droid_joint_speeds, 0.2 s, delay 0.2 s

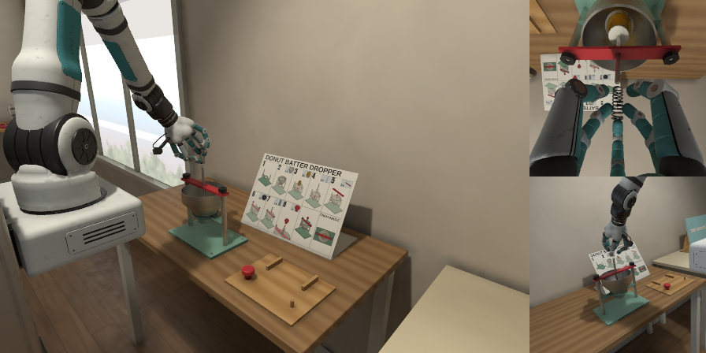R joints -38 11 128 -71 26 65, 532 236 330, 62 -4 -78, 65 58 49, 40, tips 0 -35 147, 33 -11 146, 10 11 148, -20 28 146, -14 -6 149. Torso joints 786. Base. Camera -89 -682 609, 68 66 -32, 70 -72 -1

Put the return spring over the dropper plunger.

[0.01, 0.08, 0.06, -0.34, -0.07, 0.38, 0.84, 0.000, 0.000, 0.000, 0.000, 0.000, 0.000, 0.000, 0.000, 0.000, 0.000, 0.000, 0.000, 0.000, 0.000, 0.000, 0.000, 0.000, 0.000, 0.00]
